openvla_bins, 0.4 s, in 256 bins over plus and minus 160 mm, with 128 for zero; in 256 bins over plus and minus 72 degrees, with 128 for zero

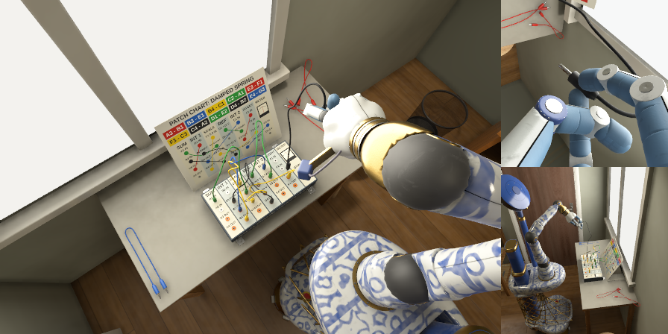R 130 -96 519, -16 -40 90, -14 -89 -42, 16, tips 0 28 102, 10 -2 142, -10 -1 143. Base. Camera 995, 1 -37 -93

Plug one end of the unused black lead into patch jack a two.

128 128 128 128 128 128 25 128 128 128 128 128 128 128 128 128 128 187 128
